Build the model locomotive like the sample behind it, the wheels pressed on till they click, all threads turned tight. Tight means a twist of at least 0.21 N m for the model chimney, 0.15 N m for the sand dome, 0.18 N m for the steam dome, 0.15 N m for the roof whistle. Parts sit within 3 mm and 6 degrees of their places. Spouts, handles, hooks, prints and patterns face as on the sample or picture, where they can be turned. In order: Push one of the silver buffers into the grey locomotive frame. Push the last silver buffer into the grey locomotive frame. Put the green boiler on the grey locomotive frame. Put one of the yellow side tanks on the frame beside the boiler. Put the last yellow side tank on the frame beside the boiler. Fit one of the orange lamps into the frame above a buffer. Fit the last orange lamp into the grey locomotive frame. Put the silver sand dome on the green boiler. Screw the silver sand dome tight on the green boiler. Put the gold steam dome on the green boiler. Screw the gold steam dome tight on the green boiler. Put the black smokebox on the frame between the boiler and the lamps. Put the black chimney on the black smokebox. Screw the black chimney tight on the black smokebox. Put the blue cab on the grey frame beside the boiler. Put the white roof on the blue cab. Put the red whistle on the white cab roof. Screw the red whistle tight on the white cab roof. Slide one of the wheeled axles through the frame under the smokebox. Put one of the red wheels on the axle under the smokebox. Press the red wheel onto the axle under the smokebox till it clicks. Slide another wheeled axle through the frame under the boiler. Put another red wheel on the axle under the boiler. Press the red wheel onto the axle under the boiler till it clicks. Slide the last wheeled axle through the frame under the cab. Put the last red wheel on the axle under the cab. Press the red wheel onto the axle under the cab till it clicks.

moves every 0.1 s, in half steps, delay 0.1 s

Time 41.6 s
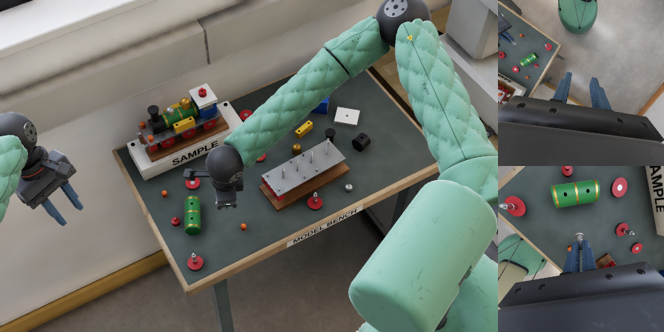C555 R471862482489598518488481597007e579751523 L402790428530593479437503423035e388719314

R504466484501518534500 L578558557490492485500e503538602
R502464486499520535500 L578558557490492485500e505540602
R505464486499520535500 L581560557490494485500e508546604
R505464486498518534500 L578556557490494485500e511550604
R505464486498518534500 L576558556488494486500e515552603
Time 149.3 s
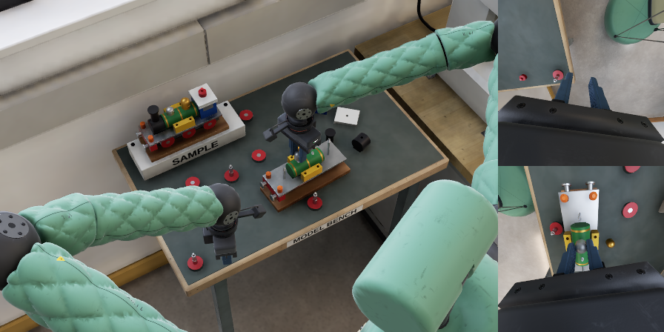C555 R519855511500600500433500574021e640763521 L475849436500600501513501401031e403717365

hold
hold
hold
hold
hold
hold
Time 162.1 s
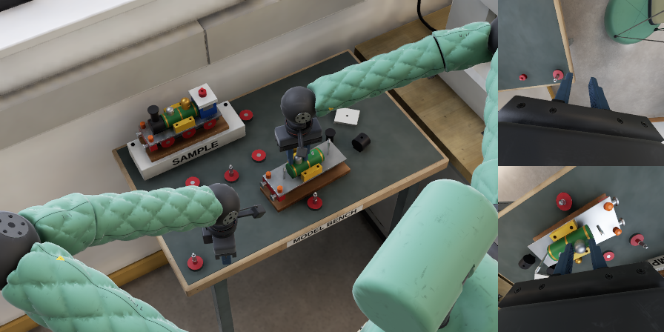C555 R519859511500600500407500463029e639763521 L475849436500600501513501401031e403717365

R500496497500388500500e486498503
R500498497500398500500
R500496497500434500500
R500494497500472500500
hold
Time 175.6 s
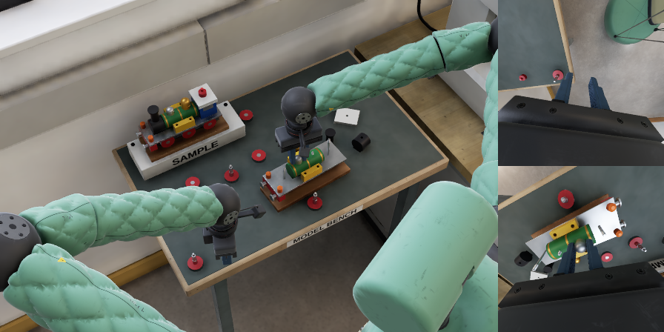C555 R519859512500600500403500476021e639764521 L475849436500600501513501401031e403717365

R497498492500614500500e489510503
R497498492500612500500e487508505
R496498493499610501500e489508503
R496498493499610501500e489508503
R496498493499614501500e492510503
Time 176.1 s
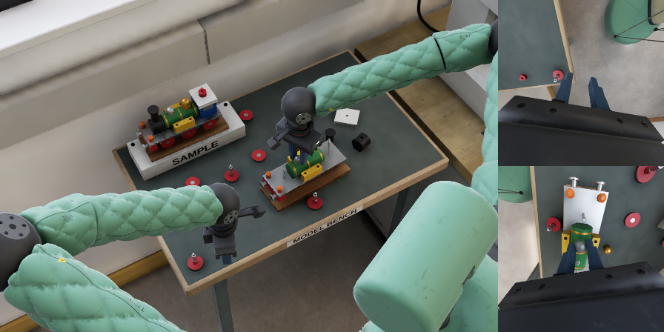C555 R520859512501600500426500568021e639764521 L475848436500600501513501401031e403717364

R496498493499610501500
R494498494501612501500
R494498494501612501500e492512503 Le502512507
R494498494500614503500e490510502
R494498494500614503500e492510503
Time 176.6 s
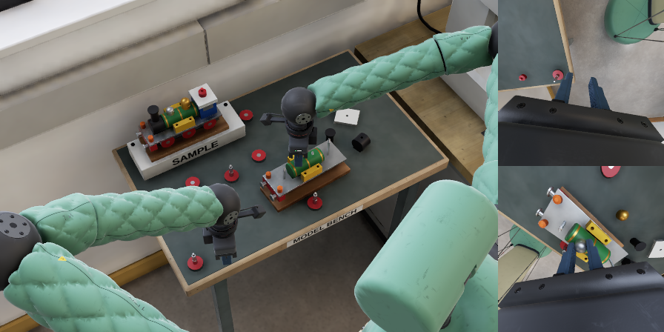C555 R520859511501600500516500599021e639766521 L475849436500600500513501401031e403717365

R496498496501610501500e493510502
R494498497501612501500
R494498497501614501500e492510503
R494498497501610501500
R494498497501612501500
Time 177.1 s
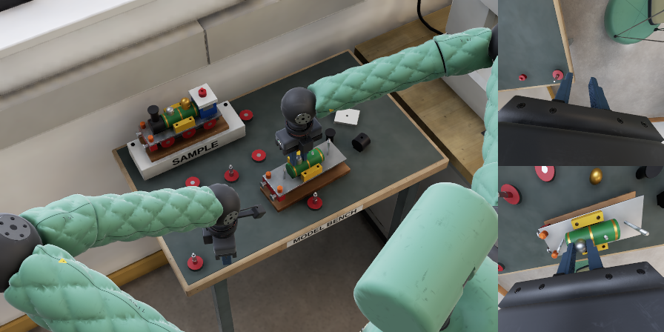C555 R520859511501600500592499539021e640768521 L475849436500600501513501401031e403717364

R497498497501614501500e492508503
R497498497501612501500
R497498497500612500500
R497498497500602500510e492508503
R497496497500554500508
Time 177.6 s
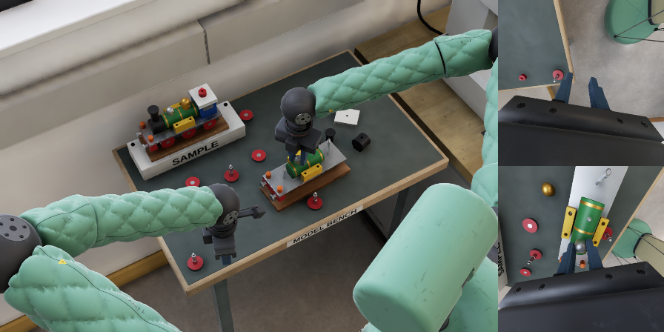C555 R519859511501600500584499445021e640770521 L475849436500600501513501401031e403717364

R498496496500492500500
R501496496500438500500
R503496497500408500500e492498503
R501496499500392500500
R500496497500390500500
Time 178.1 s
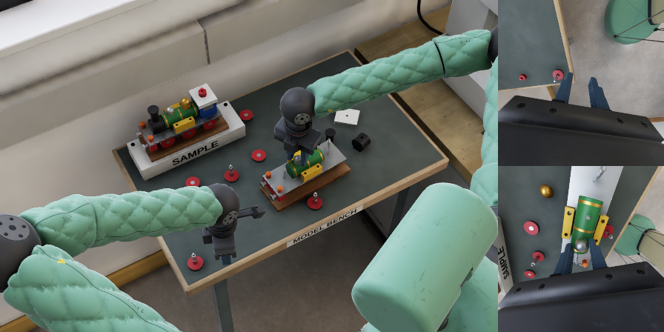C555 R519859511501600500590499456029e640769521 L475849436500600500513501401031e403717364

R501498496500388500500e487498505
R500498497499388501500
R500496497499388501500e490496504
R500496497501388501500
R500496497501390501500e486494503 Le499512507
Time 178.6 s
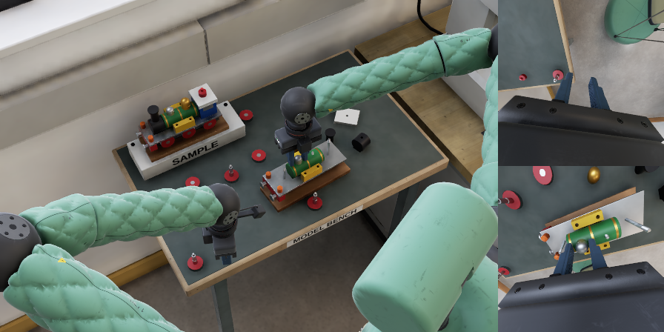C555 R519859511500600499586500551029e640768521 L475849436500600500513501401031e403717365

R500498497500388500500
R500496497500390500500
R500496497500390500500e486498503
R500496497500390500500
R500496497500388500500e485492505
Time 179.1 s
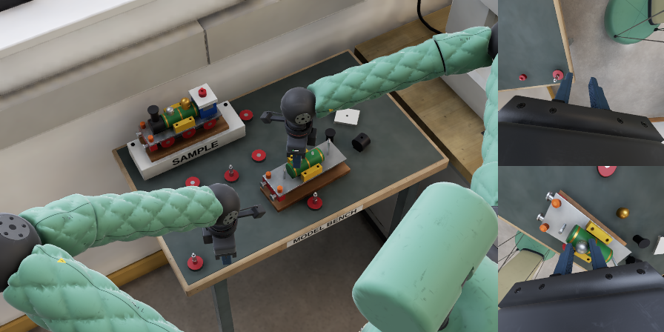C555 R519859511500600500505500600029e640767521 L475849436500600500513501401031e403717365

R501498496500388500500
R500496497500390500500
R500498497500388500500e486500503
R500496497500388500500
R498496496500388500500e487494505
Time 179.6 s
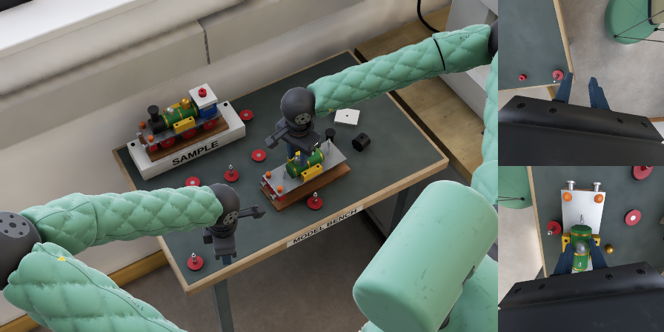C555 R519859511500600500419500558029e639765521 L475849436500600501513501401031e403717365

R498496496500390500500 Le497508506
R500498497500390500500e486498503
R501500496500388500500 Le499518501
R499490499500388500500
R500494497500390500500
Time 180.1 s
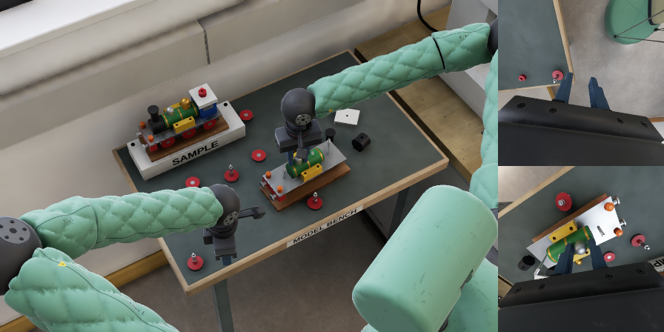C555 R519860511500600500407500463029e639764521 L475849436500600500513500401031e403718364

R501502496500390500500
R500498497500398500500e486500503
R500496497500432500500
R500496497500474500500
hold
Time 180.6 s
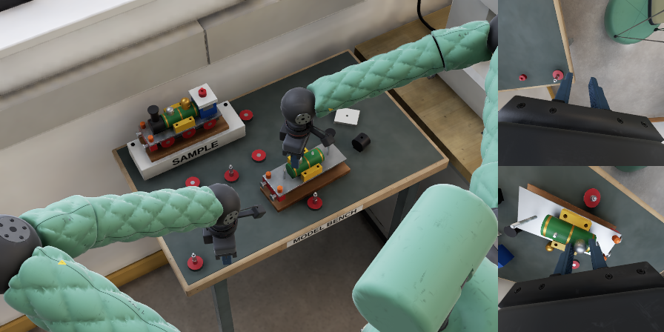C555 R519860511500600500468500405029e638762521 L475849436500600500513500401031e403718364

hold
R500496497500516500482
R500496497500536500500
R500496497501568499500
R500498494501596499500e487504505
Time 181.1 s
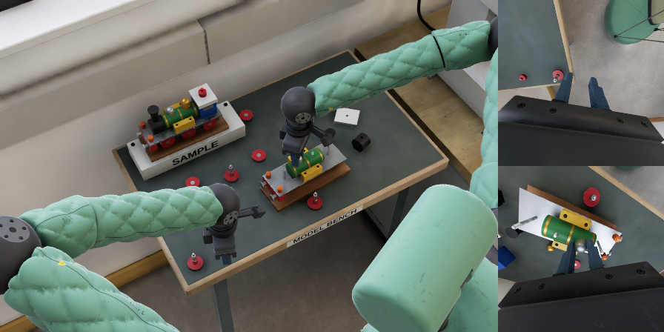C555 R519859511500600500459500409021e639763521 L475849436500600500513501401031e403718364

R500498494500610500500
R498498493500608500500
R498498493500582500500e489508503
R498498493500558500500
R498496493500542500500
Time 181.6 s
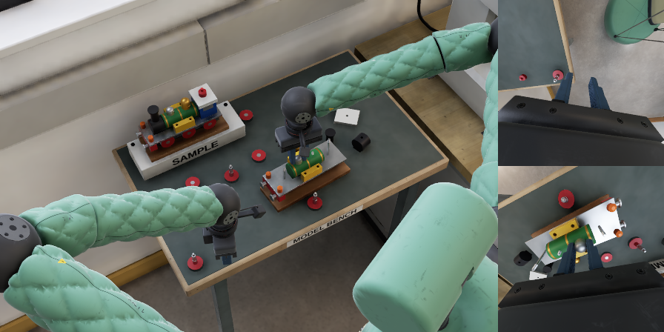C555 R519859512500600500405500470021e639764521 L475849436500600500513501401031e403718364

R497496492500540500500
R497498492500538500500
R497498492500542500500e487500505
R497498492499568501500e489502503
R497498492499594501500e489504503
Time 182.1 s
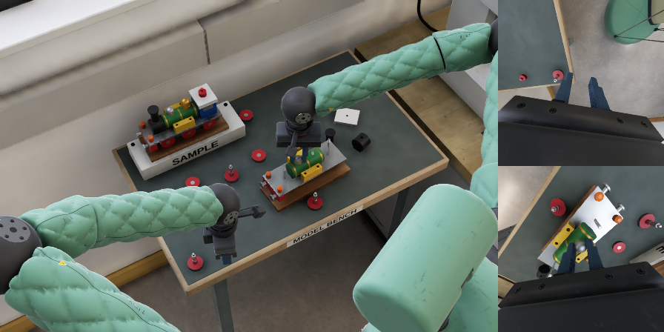C555 R520859512500600500400500507021e639764521 L475849436500600500513501401031e403718364

R497498492500608500500
R496498493500614500500
R496498493499614501500e492512503
R496498493500614503500e490510502
R494498494500616503500e492508503 Le499510507
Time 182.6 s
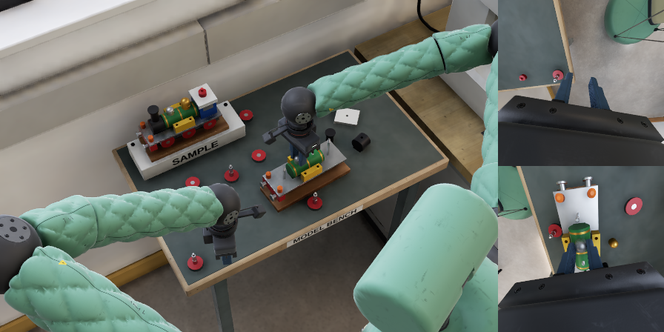C555 R520859511501600500445501584021e639765521 L475849436500600500513501401031e403718364

R494498494501610501500e492512503
R494498494501582501500e489506503
R494498494500556503500e489508503 Le500512508
R493498496500542503500
R493498496500540503500
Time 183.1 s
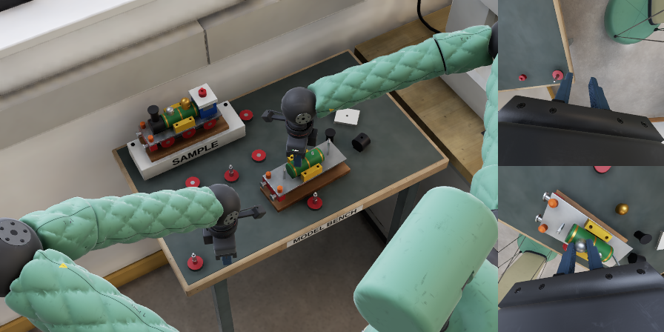C555 R520859511501600500524500597021e639766521 L475849436500600500513500401031e403719363

R494498497501538501500
R494498497501538501500
R494498497501540501500
R494500497501540501500
R494500497501540501500e489504503
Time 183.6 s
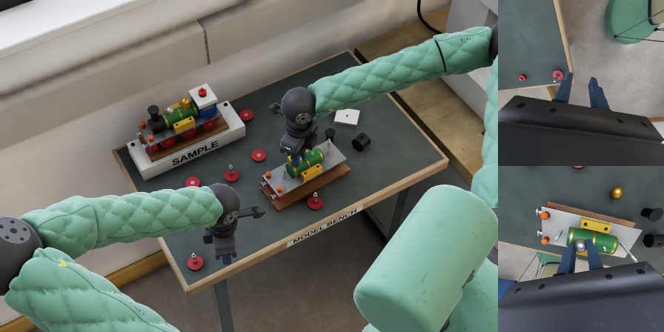C555 R520859511501600500555500583021e640767521 L475849436500600501513501401031e403718364

R494502497501542501500
R494502497501542501500
R494502497501542501500
R494502497501540501500e489502503
R494502497501540501500 Le500506511
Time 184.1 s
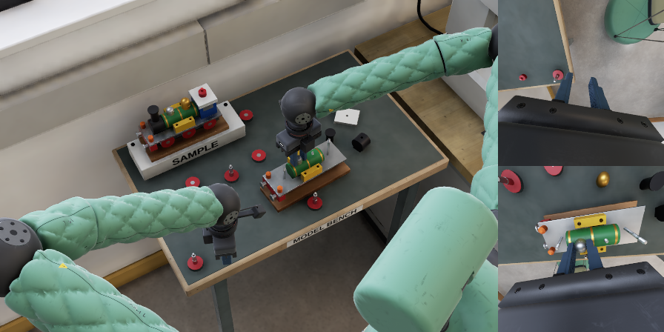C555 R520859511501600500582499557021e640768521 L475849436500600501513501401031e403718363

R496502499501542501500e492506503 Le499502513
R496502499501542501500
R496502499501542501500
R496502499501542501500
R496502499501542501500
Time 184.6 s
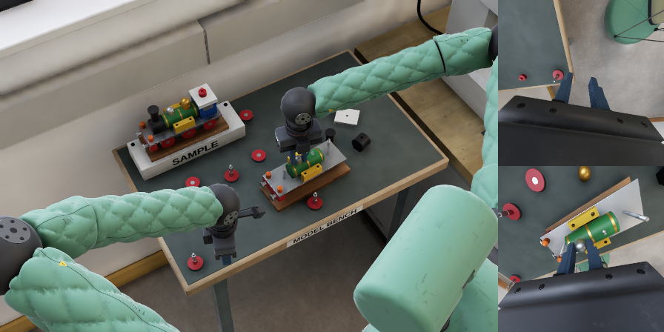C555 R520860511501600500597499524021e640768521 L475849436500600500513501401031e403718364

R496502499501542501500e492504503
R496502499501542501500
R497502497501540501500
R497502497501540501500
R497502497501540501500
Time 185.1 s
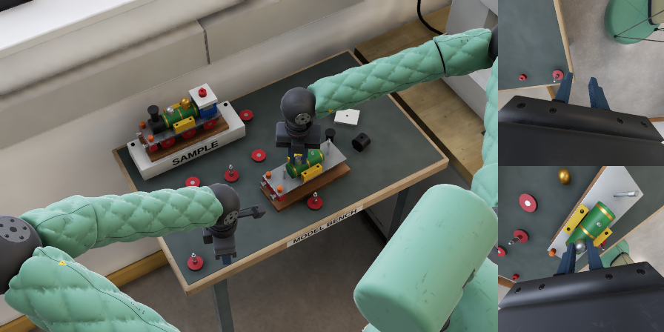C555 R519860511501600500599499488021e640769521 L475849436500600501513501401031e403718364

R497502497501542501500e490504504
R497502497501542501500
R499502499501542501500
R499502499501542501500
R499502499501542501500
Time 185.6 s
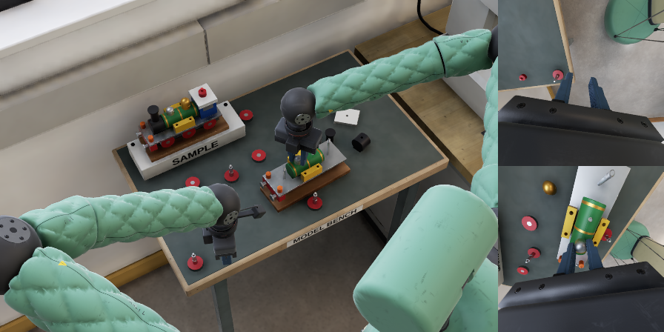C555 R519860511501600500589499454021e640769521 L475849436500600501513501401031e403718364

R499502499501542501500e490500504
R499502499501542501500
R500500497500536500510
R500498497500510500508
R500496497501476501500
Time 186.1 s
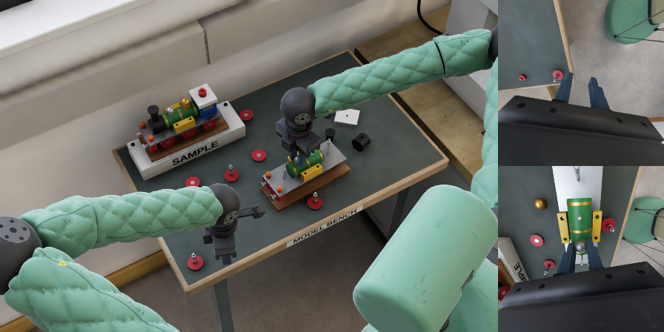C555 R519860511501600500567499426022e640769521 L475849436500600501513501401031e403718364

R500494497501434501500
R501494496500402500500e490498504
R501496496500388500500
R500496497500386500500e486494503 Le499512507
R500498497500382500500
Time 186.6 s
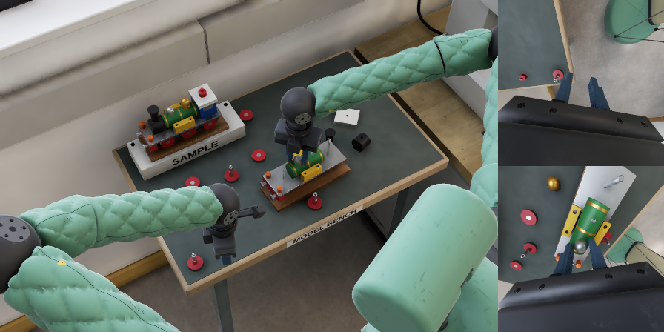C555 R519859511500600500597500477029e640769521 L475848436500600501513501401031e403717364

R497496497500382500500e487492505
R500498497499382501500
R500496497499384501500
R501498496500384500500e489498503
R500496497501384501500
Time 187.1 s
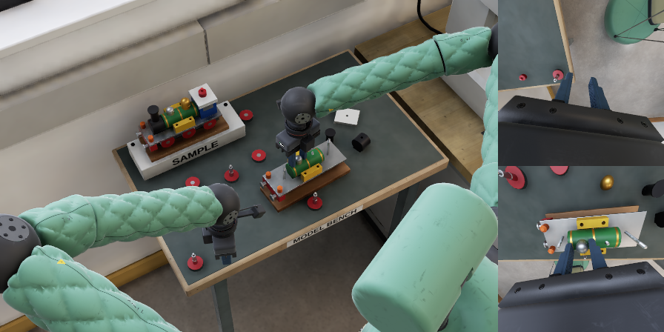C555 R519859511500600499568500573029e640768521 L475849436500600500513501401031e403718364

R500496497501384501500e486496503
R500496497500390500500
R500498497500428500500
R500498497
hold
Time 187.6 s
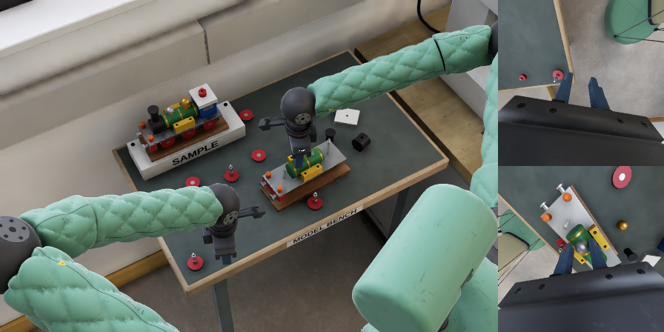C555 R519859511500600500483500599029e639766521 L475849436500600501513501401031e403718364

hold
R500498497500516500482
R500500497500532500500
R500500497501540499500e487500505
R501500496501542499500
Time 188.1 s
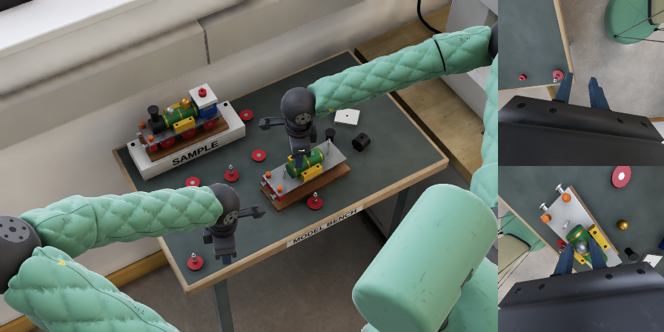C555 R519860511500600500492500600022e640767521 L475849436500600501513501401031e403718364

R501500496500542500500
R500496497500488500500
hold
hold
hold
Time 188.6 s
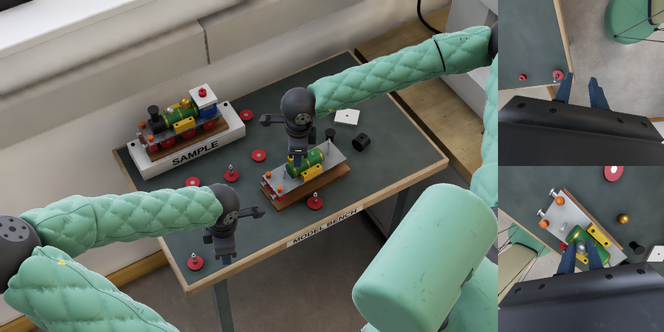C555 R519860511500600500502500600021e639767521 L475849436500600500513501401031e403718364

hold
R500498497500510500500
R500498497500520500500
R500500497500526500500
R500500497500524500500
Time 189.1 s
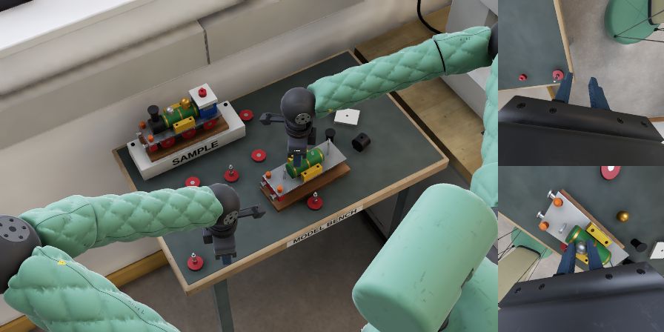C555 R519860511500600500510500599021e640767521 L475849436500600501513501401031e403718364

R500502497500516500500
hold
hold
R500498497e486498503
hold
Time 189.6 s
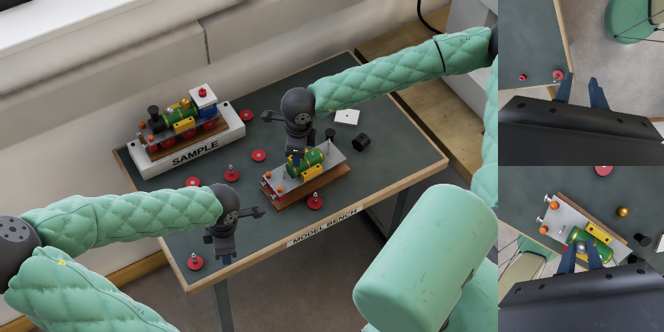C555 R519860511500600500519500598021e640767521 L475849436500600501513501401031e403718364

R500496497
R500496497500502500512
hold
hold
hold
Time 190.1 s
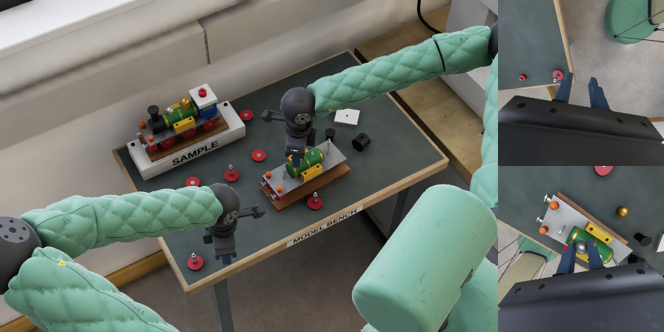C555 R519860511500600500519500598032e639767521 L475849436500600500513501401031e403718364

hold
R501484496
R500470497
R500458506500506500500
R500454517500516500508
R502460532500526500500
